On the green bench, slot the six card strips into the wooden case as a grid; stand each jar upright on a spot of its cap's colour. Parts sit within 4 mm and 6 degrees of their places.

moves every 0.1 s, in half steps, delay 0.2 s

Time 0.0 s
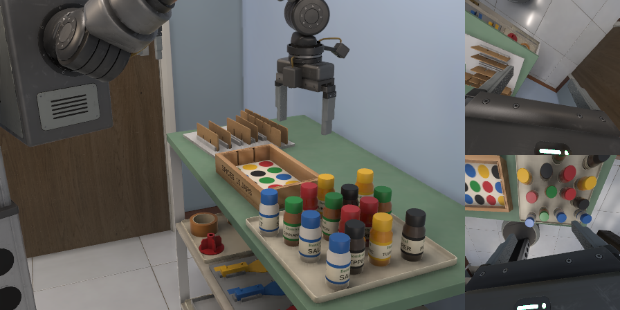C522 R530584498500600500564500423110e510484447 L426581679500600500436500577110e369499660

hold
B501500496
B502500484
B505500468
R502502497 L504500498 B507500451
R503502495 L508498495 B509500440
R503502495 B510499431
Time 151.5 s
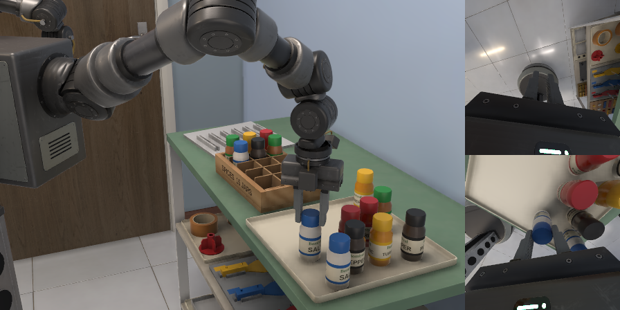C522 R532627478500600500593500464036e492522446 L365614645500600500599500484016e307525633

R497442522
R496446543
R496454564
R498464584
R496472602
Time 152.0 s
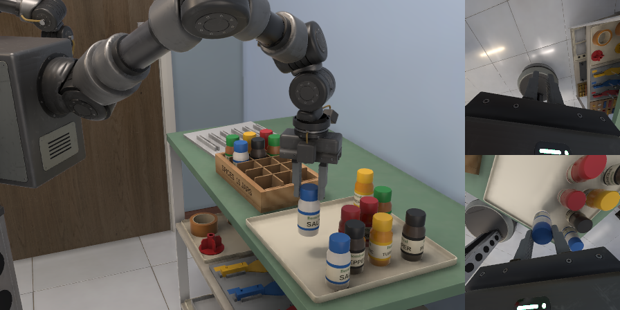C522 R531614484500600500593500464036e489516447 L364614645500600500599500484016e307525633

R496478612
R495478618
R495478618
R494476620e539498583
R495476618e532490590
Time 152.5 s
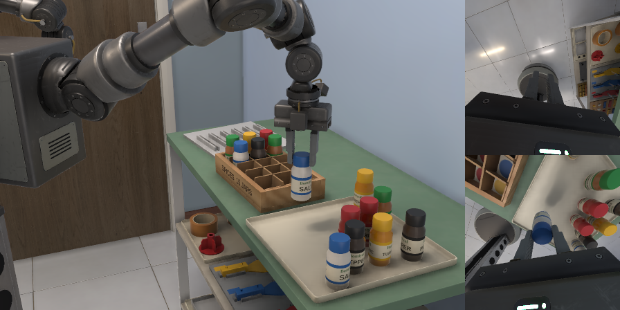C522 R530607511500600500593500464036e498515461 L365614645500600500599500484016e307525633

R496476619e523484596
R496476619e514480600
R496476619e504474608
R495474618
R496476617
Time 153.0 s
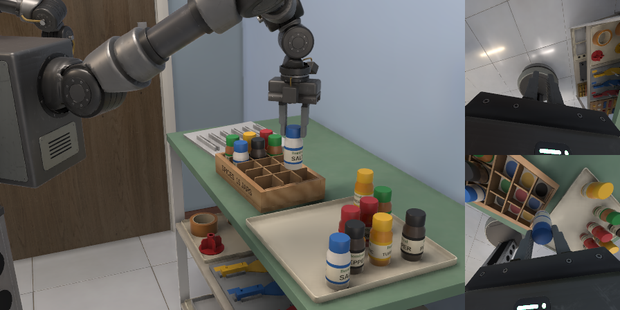C522 R529602538500600499593500464036e505512484 L365614645500600500599500484016e307525633

R495478614
R496482602
R497488582
R498494561
R499498535
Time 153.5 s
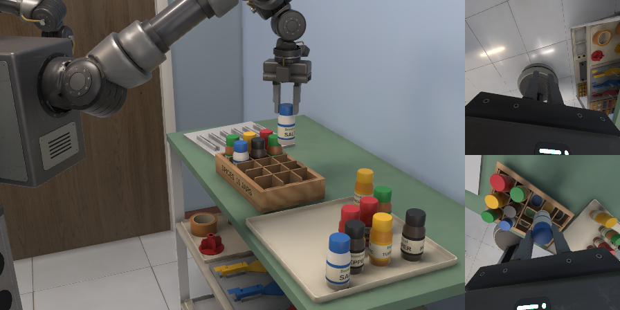C522 R528597569500600499593500464036e503507512 L365614645500600500599500484016e307525633

R500502519
hold
R500502500
hold
hold
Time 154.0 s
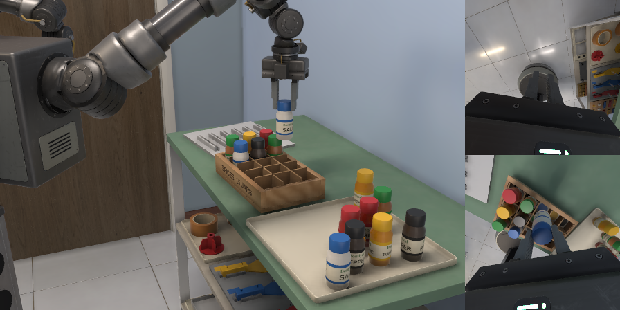C522 R528597576500600500593500464036e501508521 L365614645500600500599500484016e307525633

R500498500
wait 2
R500504500
R500512500
R499528497
R499546497
R499562497
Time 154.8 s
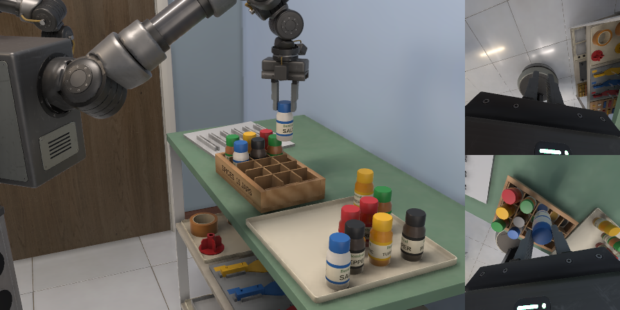C522 R528599576500600500593500464036e502508521 L364614645500600500599500484016e307525633

R499570497
R500564500
R500558500
R498550499
R498544499
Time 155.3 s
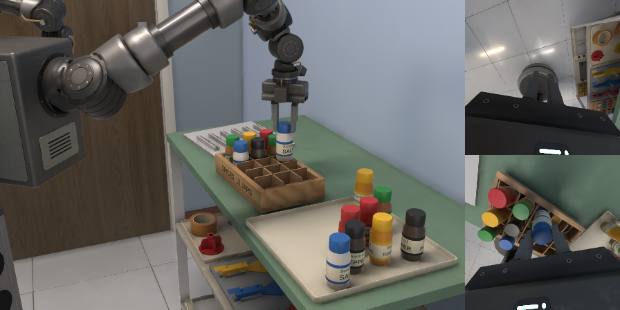C522 R528614575500600500593500464036e506516522 L365614645500600500599500484016e307525633

R498534499
R500526500
R500518500
R500510500
hold
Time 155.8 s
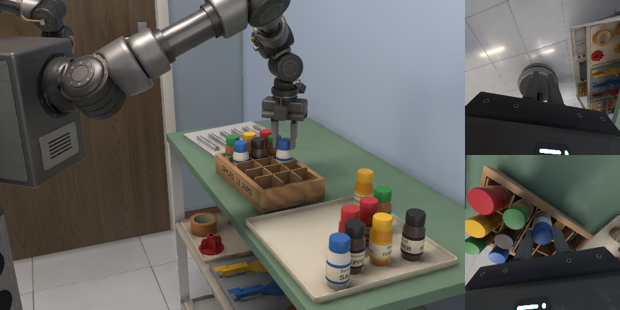C522 R528624575500600500593500464036e509522524 L365614645500600500599500484016e307525633

hold
hold
R498504499499500502514
hold
hold
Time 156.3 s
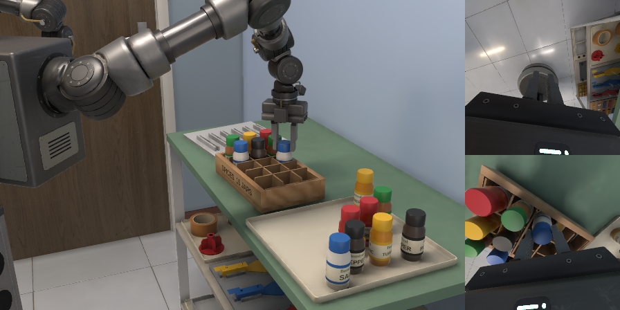C522 R528625575500600500593500464036e509523524 L364614645500600500599500484016e307525633

hold
hold
R500498500
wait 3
R500496500
R500492500
R500480500
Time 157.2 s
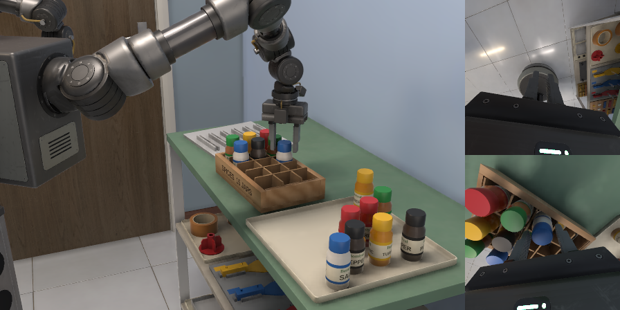C522 R528626575500600500593500464050e509523525 L365614645500600500599500484016e307525633

R500470500
R498460499
R501460496
R509466487
R517478473
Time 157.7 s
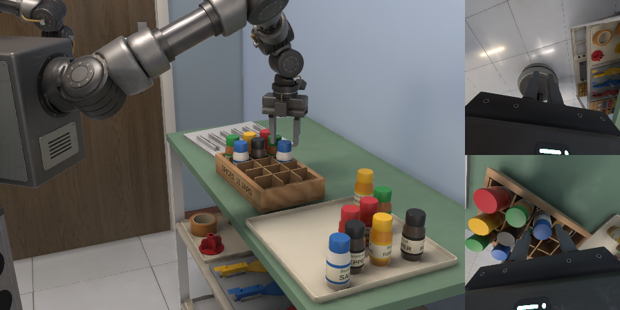C522 R528620575500600500593500464050e508520523 L365614645500600500599500484016e307525633

R528488456
R540496438
R552498420
R560500408
R563500403
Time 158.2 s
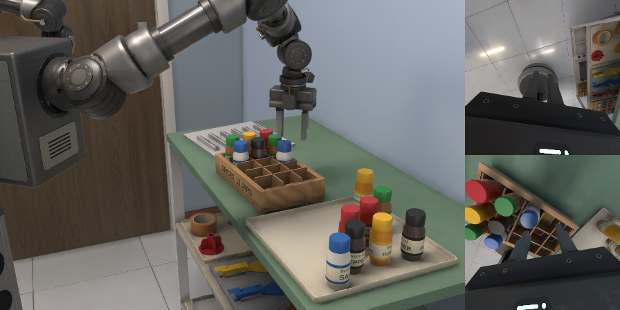C522 R533615567500600500593500464050e509518515 L364614645500600500599500484016e307525633

R564500401
R565500399
R565500399e501508451
R567500398e500506460
R566500402
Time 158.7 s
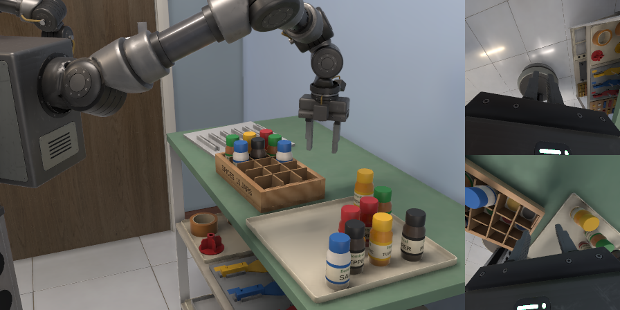C522 R549615543499600500593501464050e512521498 L365614645500600500599500484016e307525633

R566500402
R563500403
R556504415
R547506428
R536510449
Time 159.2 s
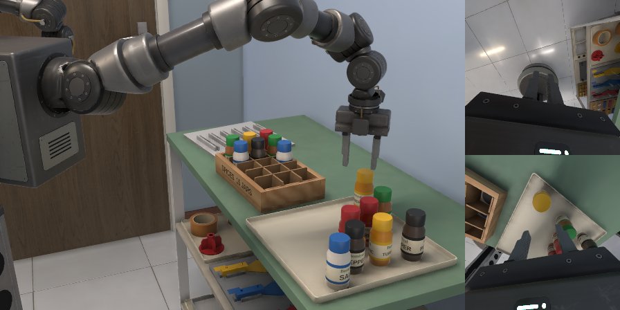C522 R566615517499600500593501464050e512524490 L365614645500600500599500484016e307525633

R522512466
R511512483
R504508493
R501504498
R500502500
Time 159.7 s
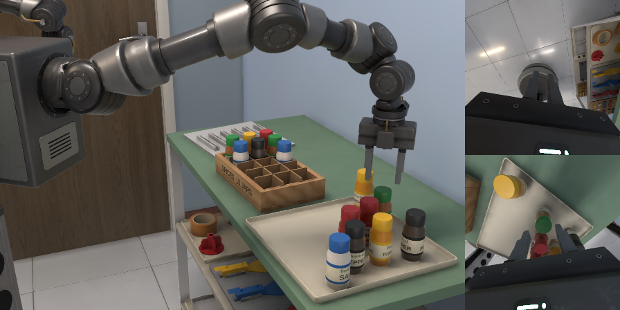C522 R574618505499600500593500464050e514529489 L365614645500600500599500484016e307525633

hold
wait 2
R500502500
R500504500
R500514500
R500526500
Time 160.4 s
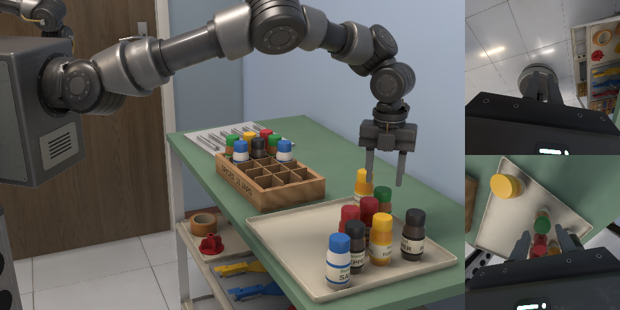C522 R575619505500600500593500464050e514529489 L365614645500600500599500484016e307525633

R500534500
R500534500
R500528500
R497520501
hold
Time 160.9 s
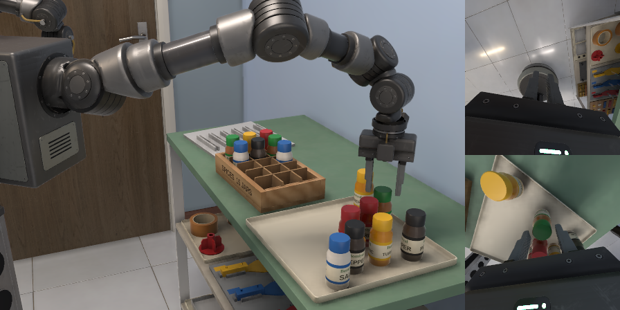C522 R575625505500600499593500464050e516533488 L365614645500600500599500484016e307525633

hold
hold
R500500500500500500483
hold
hold
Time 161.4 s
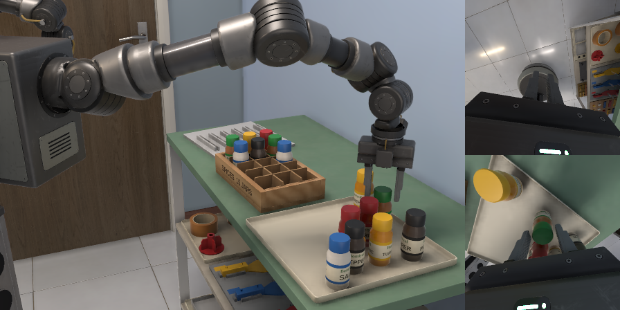C522 R574628505500600500593500464050e516535488 L365614645500600500599500484016e307525633

hold
R500498500500500500495
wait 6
R498496499
R498490499
R500474500
R499456502
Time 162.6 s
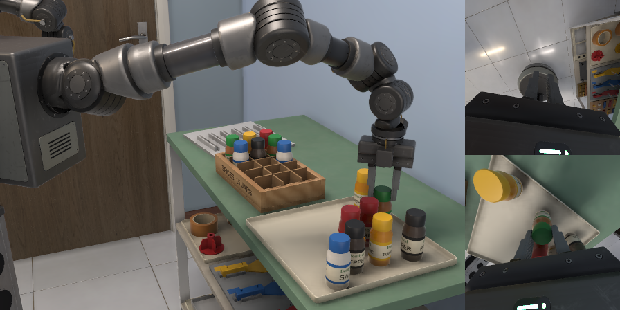C522 R574627505500600500593500464036e516535488 L365614645500600500599500484016e307525633

R499432502
R497414501
R494402506
R487402513
R475416527
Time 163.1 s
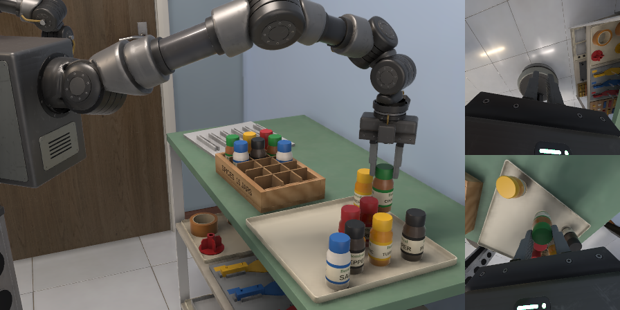C522 R574612505500600500593500464036e513527489 L365614645500600500599500484016e307525633

R463436543
R446460560
R434478572e477464492
R425492582e480470494
R421496589
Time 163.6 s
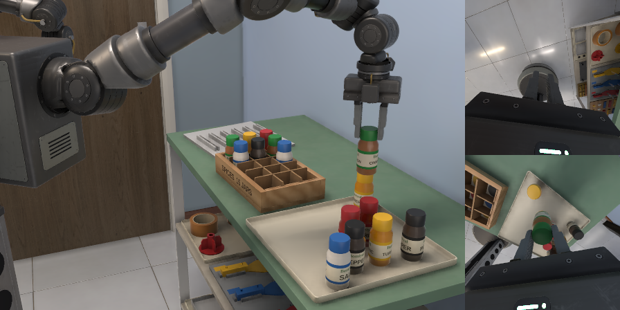C522 R565595515500600499593500464036e507514491 L365614645500600500599500484016e307525633

R419500591
R419498591
R419500591
R419500591
R419500591
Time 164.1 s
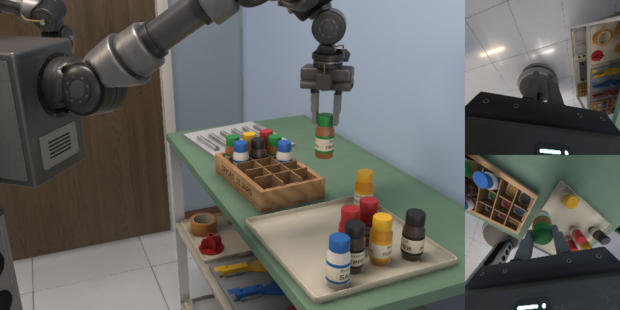C522 R547595535500600499593500464036e504508492 L365614645500600500599500484016e307525633

R421500589
R423500588
R429502580
R441504569
R453508553
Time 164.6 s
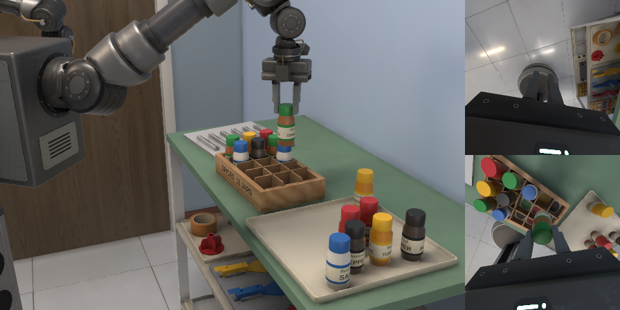C522 R525595560500600499593499464036e502506503 L365614645500600500599500484016e307525633

R470508535
R482508520
R493506507
R499504502
R500502500
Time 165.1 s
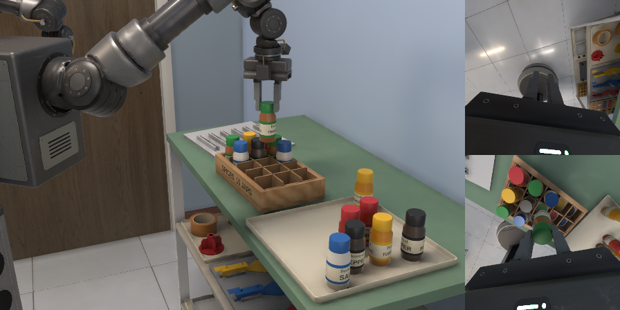C522 R516597570500600499593500464036e501505513 L365614645500600500599500484016e307525633

hold
hold
hold
R500504500
R500510500
R501528498
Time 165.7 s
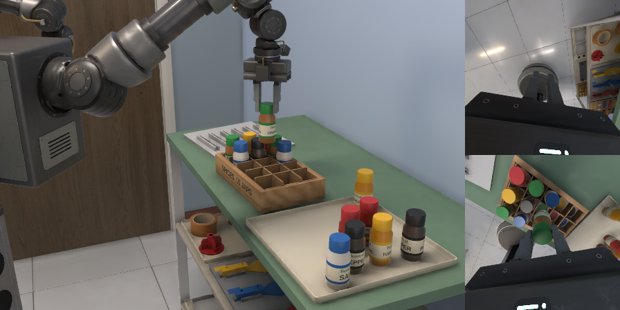C522 R516597571500600500593500464036e501505513 L365614645500600500599500484016e307525633

R499546497
R499564497
R498570499
R500566500
R500558500
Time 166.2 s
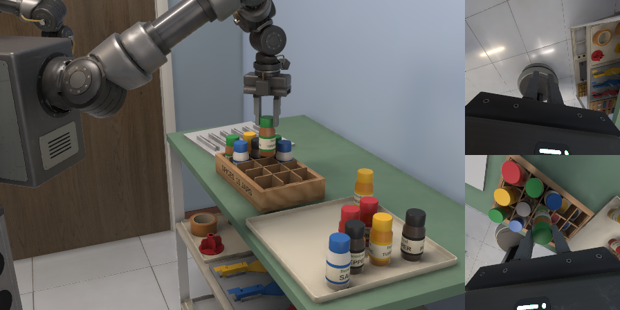C522 R516608570499600499593500464036e504510514 L364614645500600500599500484016e307525633

R500550500
R498544499
R498536499
R500526500
R500518500
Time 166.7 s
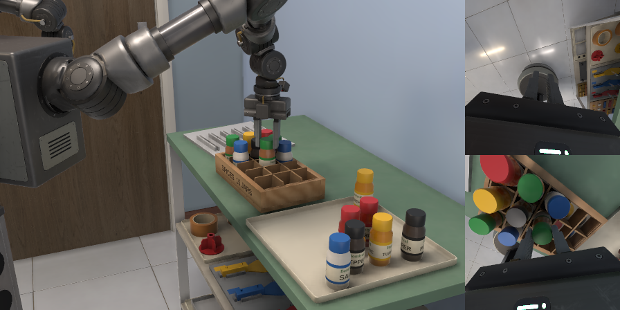C522 R516622570500600500593500464036e508518518 L365614645500600500599500484016e307525633

R500510500
hold
hold
R500502500500498500514
hold
hold
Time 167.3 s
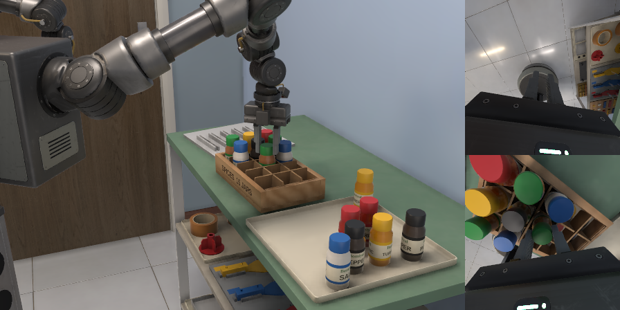C522 R516625570500600500593500464036e509520519 L364614645500600500599500484016e307525633

hold
hold
hold
hold
hold
R500496500
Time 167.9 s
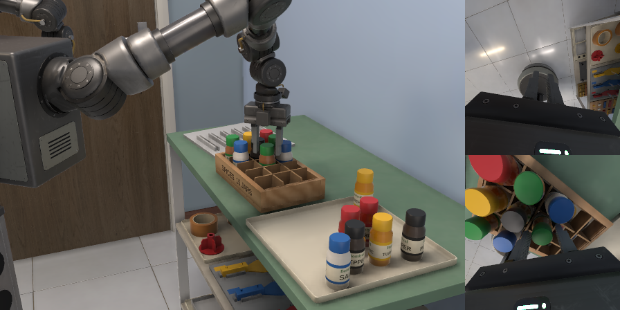C522 R516626570500600500594500465050e509520519 L364614645500600500599500484016e307525633

R500490500
R499480497
R499470497
R499462497
R501460496
R504468486
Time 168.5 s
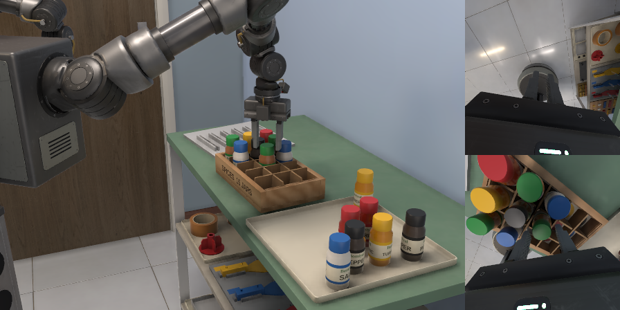C522 R516621570500600500594500465050e509518518 L365614645500600500599500484016e307525633

R509476472
R518488450e502494449
R525494428
R531498408
R534500396
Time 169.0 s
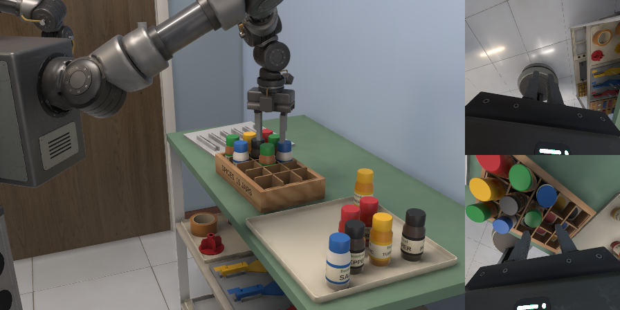C522 R519615563500600500594500465050e508515510 L364614645500600500599500484016e307525633

R536500390
R538500386
R538500386e488512401
R538500386e477500414
R539500385e471490424
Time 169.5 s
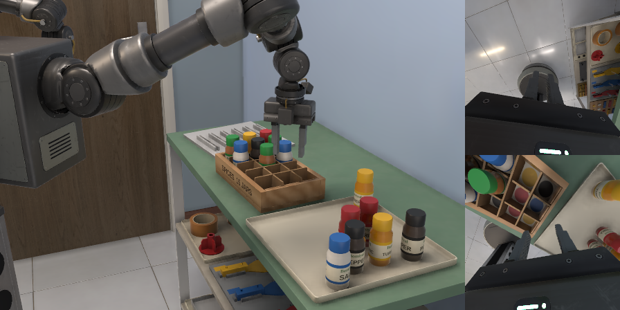C522 R528615536499600501594501465050e509520484 L365614645500600500599500484016e307525633

R540500383e465486432
R540498383
R538498384
R538498386
R538498386
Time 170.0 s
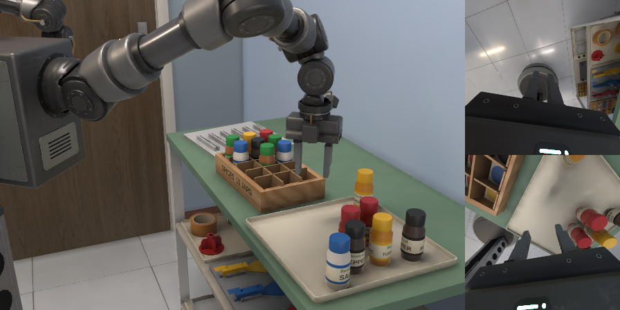C522 R538615507499600500594501465050e502518465 L364614645500600500599500484016e307525633

R539498389
R537500393
R531504408
R524508423
R518512447
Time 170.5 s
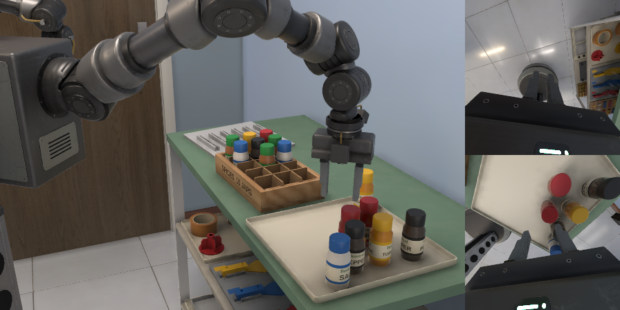C522 R547615478499600500594501465050e496516456 L365614645500600500599500484016e307525633

R513512465
R505512484
R502508494
R500504500
hold
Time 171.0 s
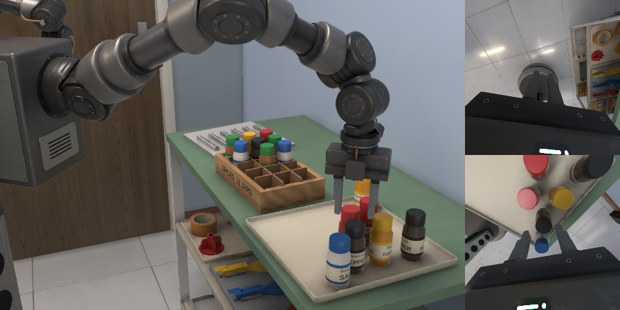C522 R551618468500600500594500465050e496518454 L365614645500600500599500484016e307525633

R500500500
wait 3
R500504500
R501512498
R501522498
R501530498
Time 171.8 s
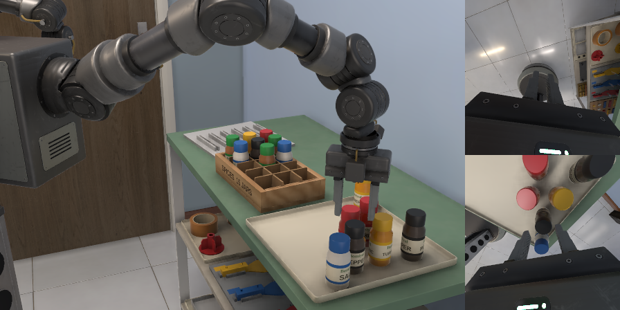C522 R551619468500600500594500465050e496519454 L364614645500600500599500484016e307525633

R503536499
R502532501
R500524500
R500512500
hold
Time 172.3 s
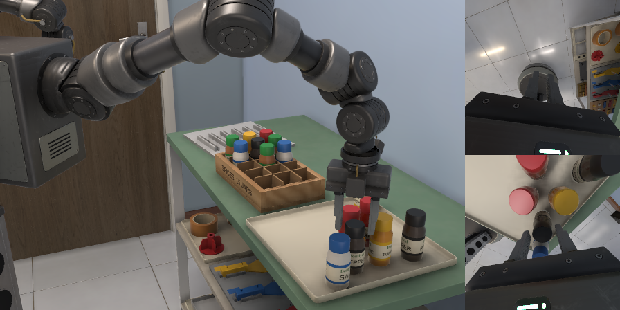C522 R551626468500600500594500465050e498523453 L365614645500600500599500484016e307525633

hold
R498500499500502500483
hold
hold
hold
hold
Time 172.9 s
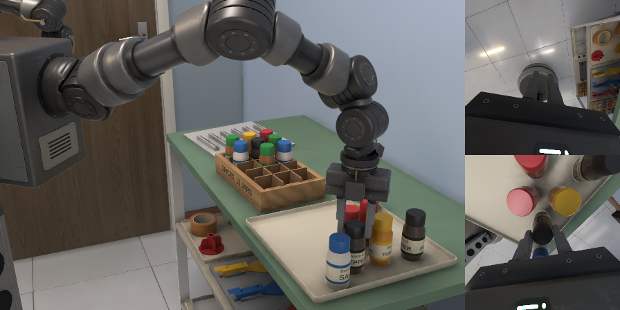C522 R551628467500600500593500464037e499525453 L365614645500600500599500484016e307525633

hold
R500496500500500500495
R500490500
R500474500
R500456500
R499432502
R499414502
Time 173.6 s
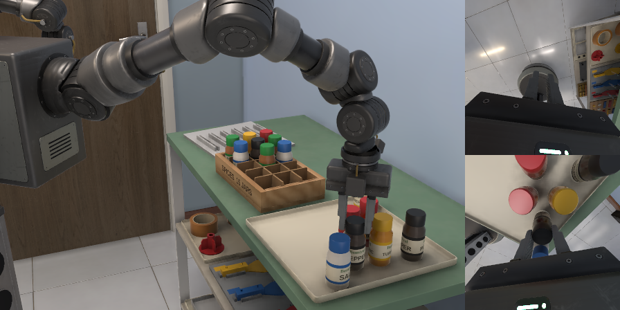C522 R551626467500600500593500464036e498523453 L365614645500600500599500484016e307525633

R497402501
R498404503
R494418513
R489436524e478458519
R479460543e481466514
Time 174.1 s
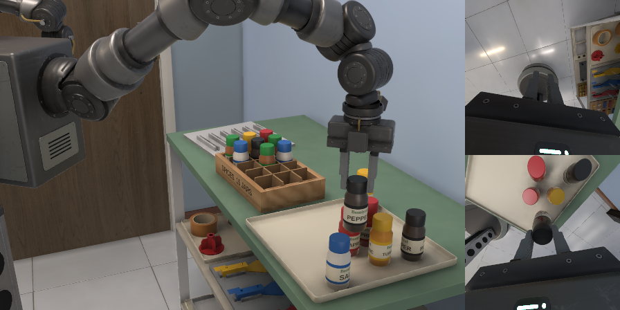C522 R551602468500600500593500464036e492512456 L364614645500600500599500484016e307525633

R469478563
R457492584
R454498596
R450500603
R447500607
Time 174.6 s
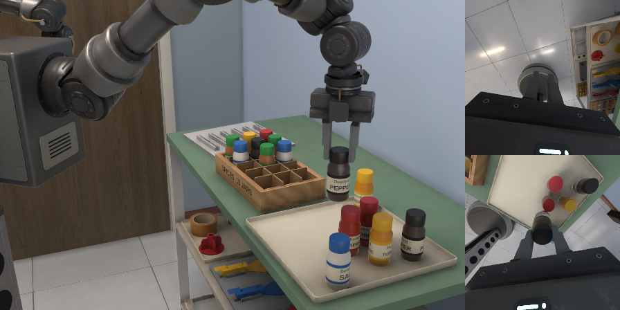C522 R544595483500600499593500464036e488504459 L364614645500600500599500484016e307525633

R448498609
R448498609
R448500609e519494544
R447500607e519494551
R446500608e519494558
